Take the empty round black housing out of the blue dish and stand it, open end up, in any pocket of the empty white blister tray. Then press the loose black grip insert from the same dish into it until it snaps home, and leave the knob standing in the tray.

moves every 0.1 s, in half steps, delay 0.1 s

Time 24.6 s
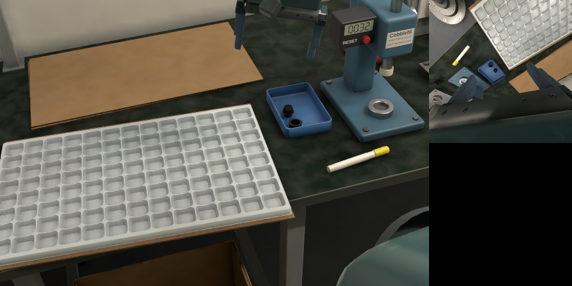C539 R517624461488598517402485514110

hold
R503508505498514501500
R506522513498534504500
R508536519497556507500
R509542520494574509500
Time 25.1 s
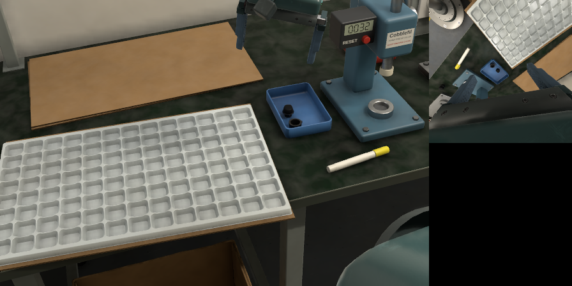C539 R517628463489598518408483534110

R509542520495586511500
R508540519495590511493
R504538517496590512500
R504536517496590512484
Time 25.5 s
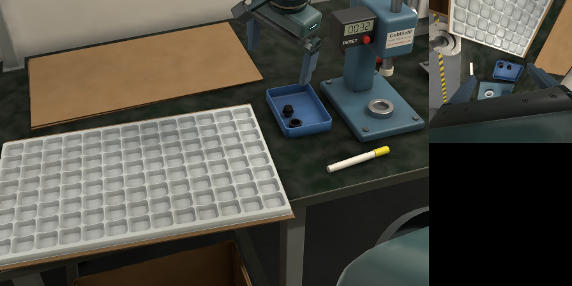C539 R519636467493598520445480581110

R506532515498588511500
R506534515501590512491
R505532514502590513500
R505534514502590513490
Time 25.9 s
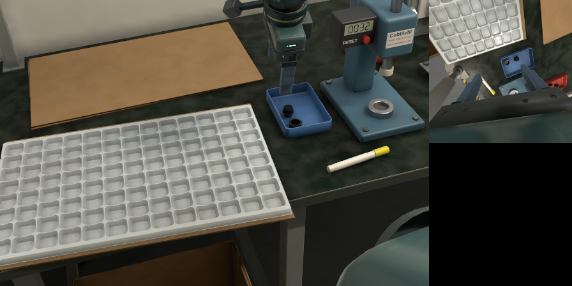C539 R520642469498597522496478597085

R505532514502590513500
R506532513505590514489
R507530514506588513500
R507532514506588513489
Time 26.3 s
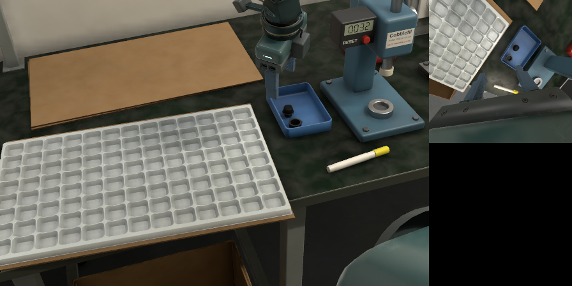C539 R521649472504597524561479576064

R507532517507590514500
R509532516510590515490
R509534516511588517500
R510534518514588517491
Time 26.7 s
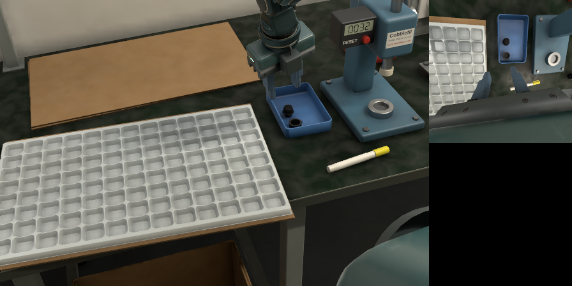C539 R523656476509596526596484525043

R512536521514588517500
R513538523516586516500
R516542528515580514500
R519546531511564512500
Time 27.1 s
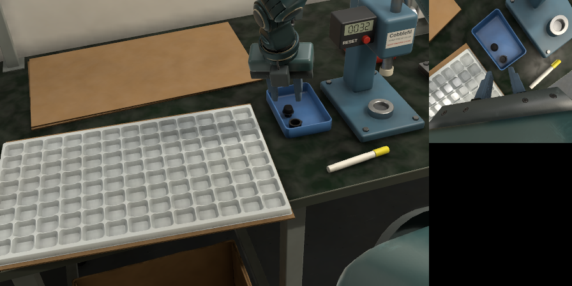C539 R525664480515595529594495466034

R519542531508544509500
R516532523
R507520514
R505510507
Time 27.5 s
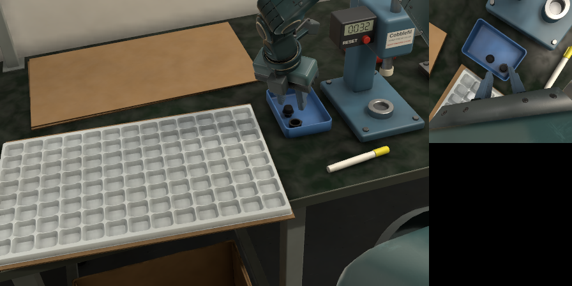C539 R528671485517594529586500448034

R501502502500500500500
R501500502
hold
hold
R500502500
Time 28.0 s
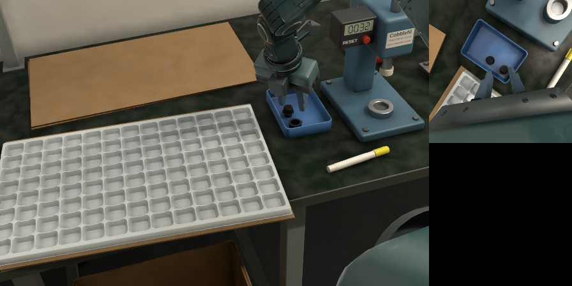C539 R529671486517594529586500448034

R504512502
R509522503500500500497
R511534505
R509538503
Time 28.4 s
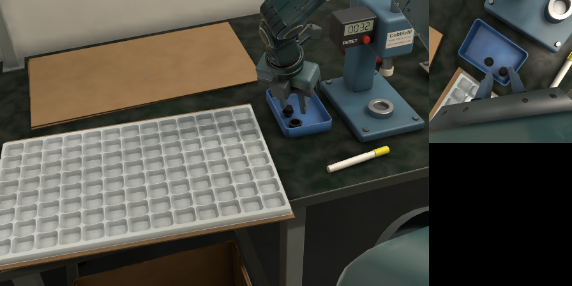C539 R530675486517594529586500448034

R504534502
R502526499
R500520500
R500518500
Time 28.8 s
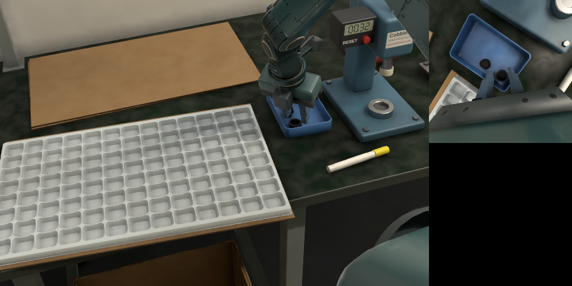C539 R531681486517594529586500448031

hold
hold
hold
R500500500500498500492
hold
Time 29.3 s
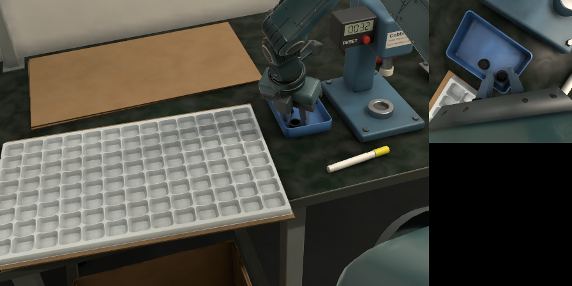C539 R531682486517594529586500449031

R500500500500500500500
hold
hold
hold
R500486500
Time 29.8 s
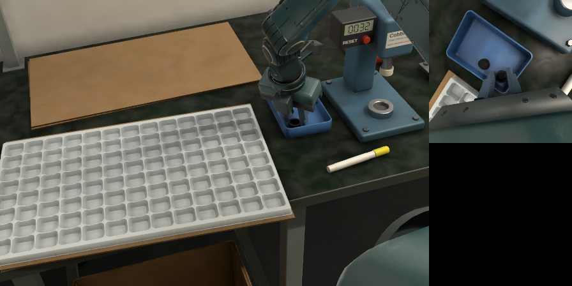C539 R531682486517594529586500449026

R500468500
R496446501500492500500
R486438500500484500500
R462446502500472500500
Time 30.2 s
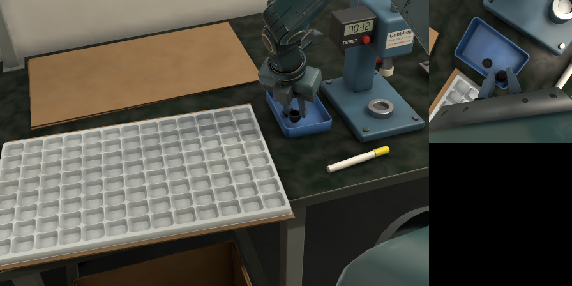C539 R529673486516594530588500453026

R438464501500462500500
R415484503500450500500
R403496503500444500500
R397506502500442500500
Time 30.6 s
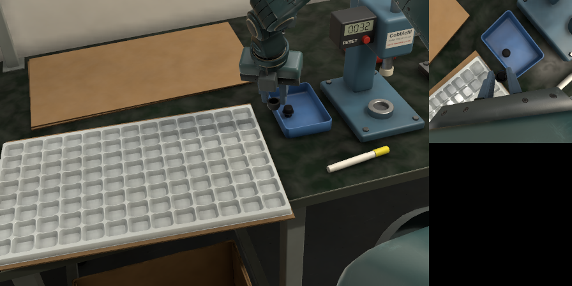C539 R514668487506594533599500483026

R399510501500444500500
R411522500500452500500
R432532500500464500500
R462534502
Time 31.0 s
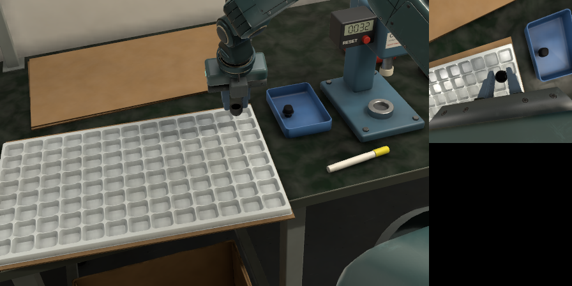C539 R496672487495594533599499516026

R483528500501494502500
R496518501
hold
R500502500
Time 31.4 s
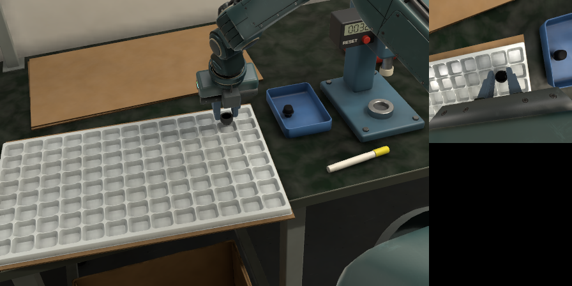C539 R494676487493594533598500519026

hold
hold
R500512500
R500524500
R500528500
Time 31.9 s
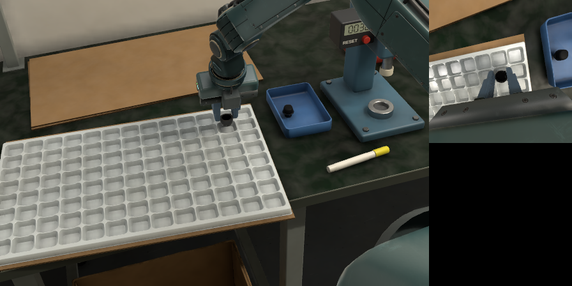C539 R494679487494594533598500519026

R500522500500500500510
hold
hold
R500500500
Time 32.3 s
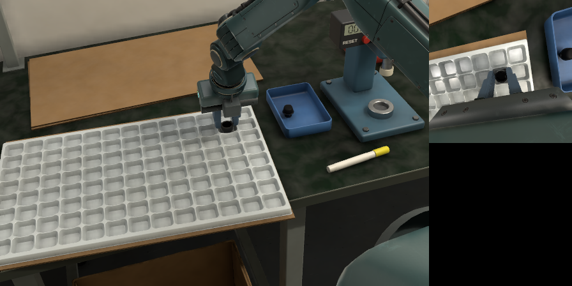C539 R494681487494594533598500519026

hold
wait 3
R500484500
R503468501
R513452505
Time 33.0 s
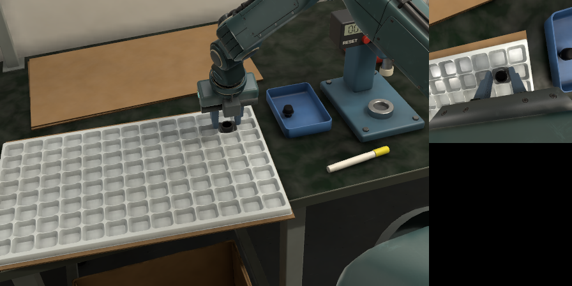C539 R494680487494594533598500519036

R531450510500500500497
R557462519500498500500
R581484527
R597498533
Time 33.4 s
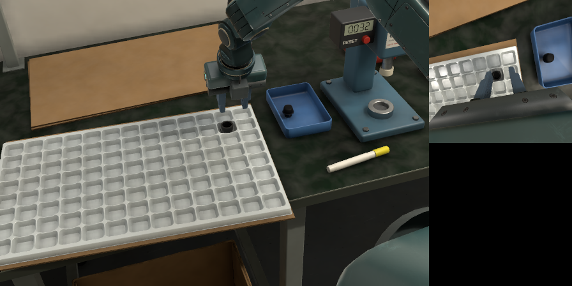C539 R502671490493594533598500520036

R604502535
R594506531503498501500
R577508525
R553510517
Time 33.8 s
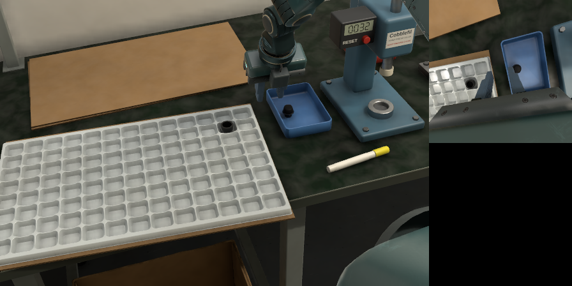C539 R521672496493594534598500521033

R532510512500500500497
R515510504
R506506501
hold
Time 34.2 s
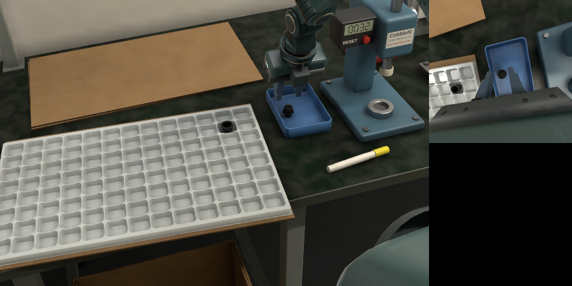C539 R527674498492594534598500521030

hold
hold
R500500500
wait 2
R499512498
R499522498
R501528497
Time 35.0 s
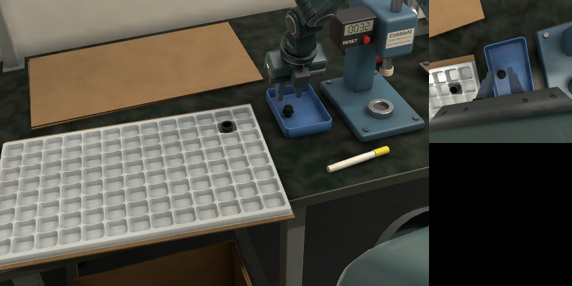C539 R527676498493594534598500521030

R499524498
R499520498
R500518500
hold
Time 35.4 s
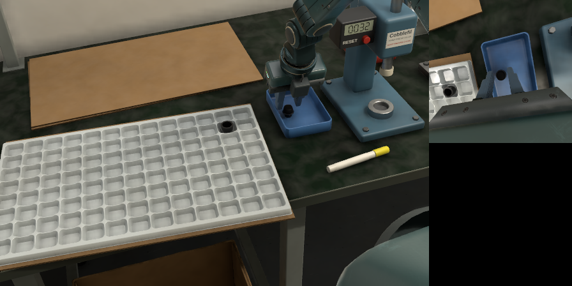C539 R527680498493594534598500521030

R500504500
hold
R500500500500500500470
hold
hold
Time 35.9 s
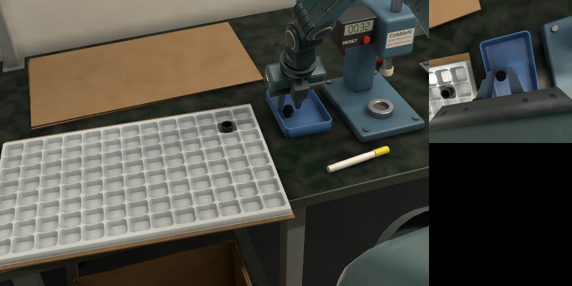C539 R527681498493594534598500521030

hold
hold
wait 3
R500484500
R497464499
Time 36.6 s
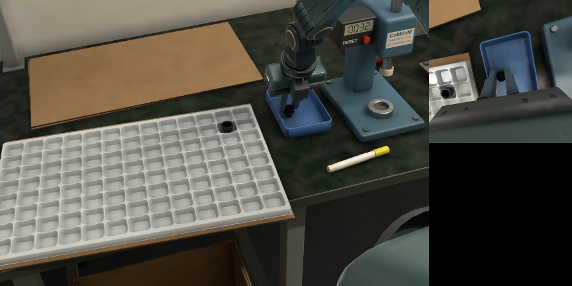C539 R527681498493594534598500521019

R489442498
R477438491
R447450483
R417474474500498500500
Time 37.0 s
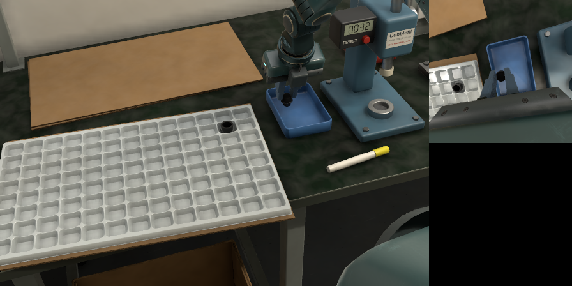C539 R524670496493594534598500521019

R394496466
R386504464500498500500
R397516466500498500500
R419524473
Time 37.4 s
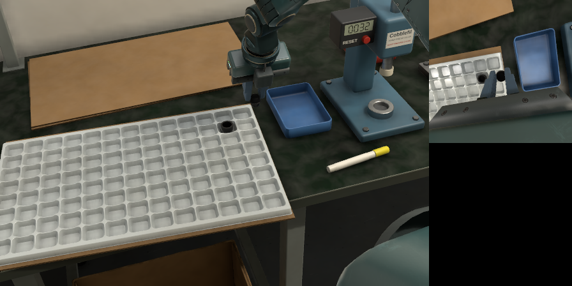C539 R503669490492594534598500522019

R448530484
R474526494
R492518498
R496510498
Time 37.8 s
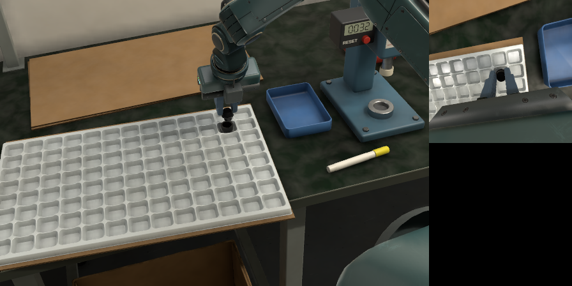C539 R494674487492594534597500522019

hold
hold
hold
R501502502
R500506500
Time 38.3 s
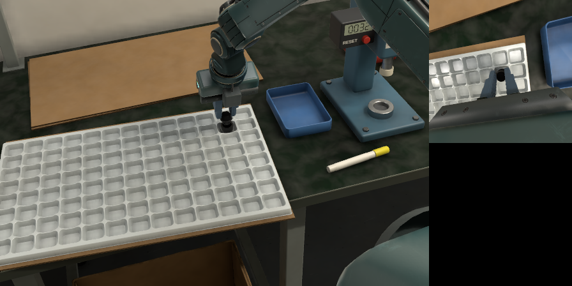C539 R494675487492594534597500522019

R500508500
R500510500
R500510500
R500510500
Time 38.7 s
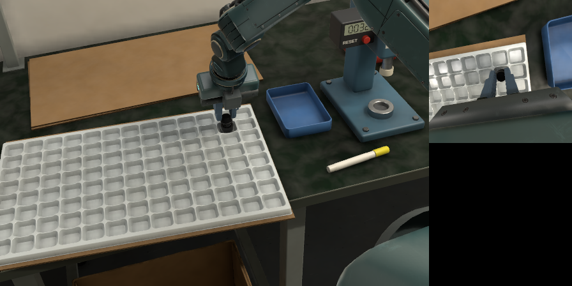C539 R494677487492594534597500522019

R500510500
R500510500
R500510500
R500500500
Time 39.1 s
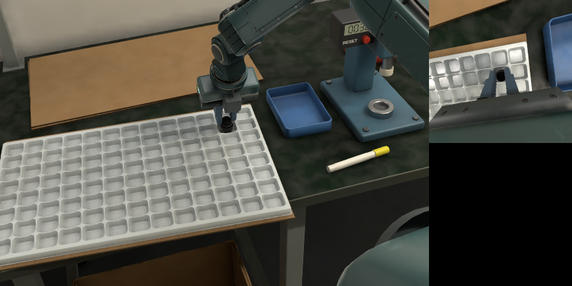C539 R494678487492594534597500522019

hold
hold
hold
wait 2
R505534494495500496500
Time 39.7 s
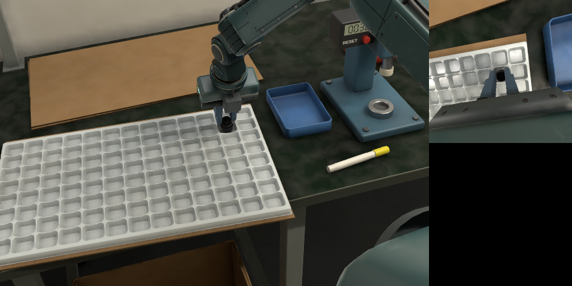C539 R494678487492594534597500522019

R509564489491500494500
R510570486
R498500501500500500500
hold
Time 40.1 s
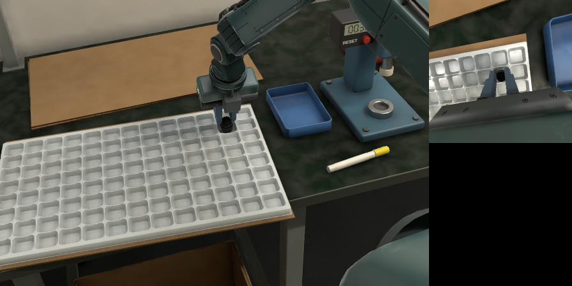C539 R494679487493594533598500522019

hold
hold
hold
R505534494496500498500
R509562489493500493500
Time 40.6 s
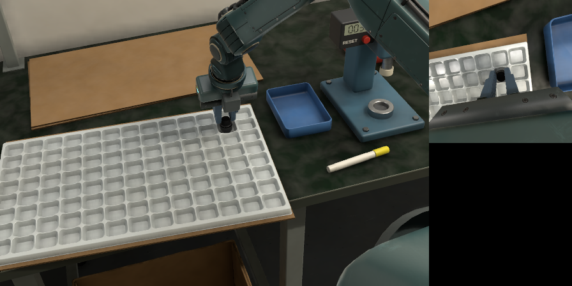C539 R494679487493594533598500522019

R511568488491500494500
R498500501500500500500
hold
R498502501
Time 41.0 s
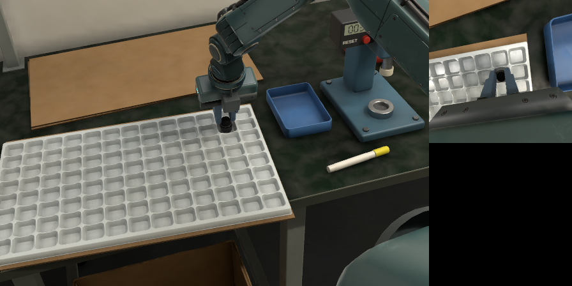C539 R493679487493594533598499522019

hold
hold
R505536494495500496500
R509564489491500494500
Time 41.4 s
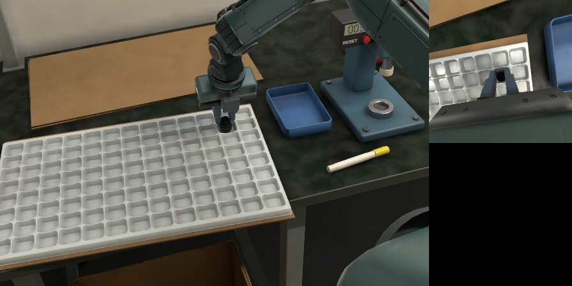C539 R493679487493594533598499522019

R511570488
R498502501500500500500
hold
hold
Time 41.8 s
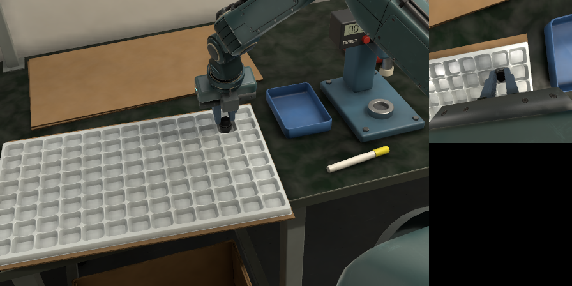C539 R493679487494594533598499522019

hold
R502502499
hold
R502506499
R503512498499500498500
R504524495496500498500
R507536493495500496500
R508550490494500495500
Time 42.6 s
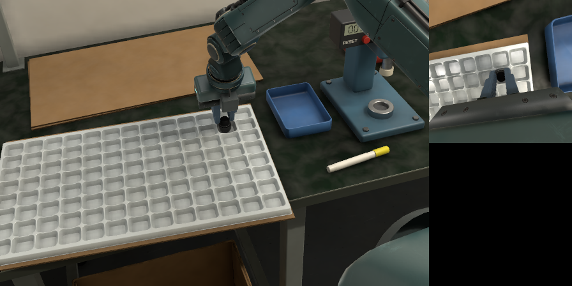C539 R493679488494594532598499522019

R509560489494500495500
R498500501500500500500
R500500500
hold
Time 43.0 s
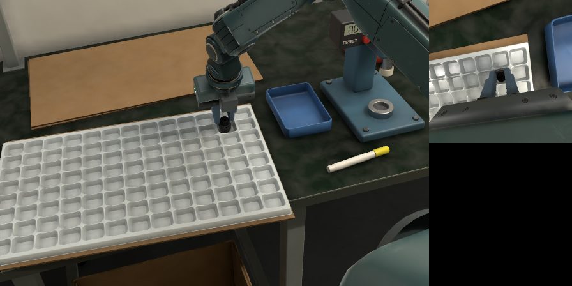C539 R493678487494594532598498521019

hold
hold
hold
R502502499501498502500
R503498498504498502500
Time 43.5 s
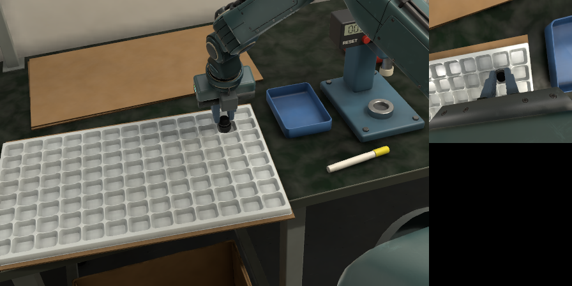C539 R493679488493594533598499522019

R505498494
R509500492
R507500493
hold
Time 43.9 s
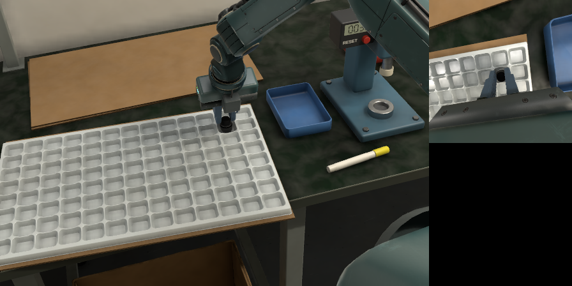C539 R494679487493594534597500522019

hold
hold
R507534493495500496500
R511564488491500494500
R511570485
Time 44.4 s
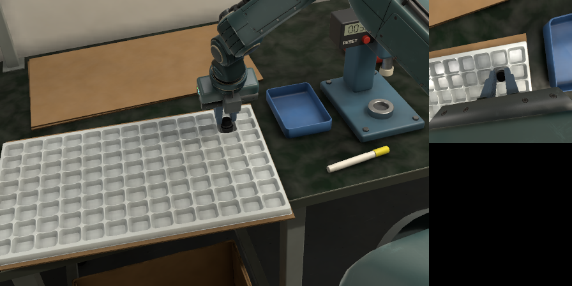C539 R494679487493594534598499522019

R498502501500500500500
hold
hold
hold
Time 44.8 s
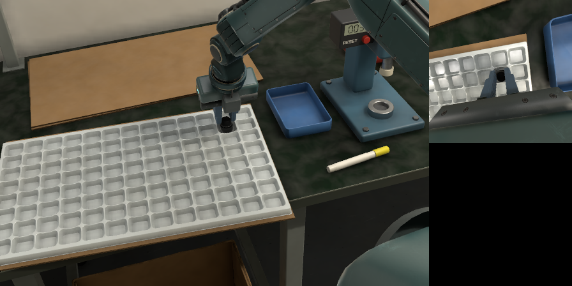C539 R494679487493594534598499522019

hold
R502500499
hold
R503506498
R509536489495500496500
R515564483491500494500
R515568480
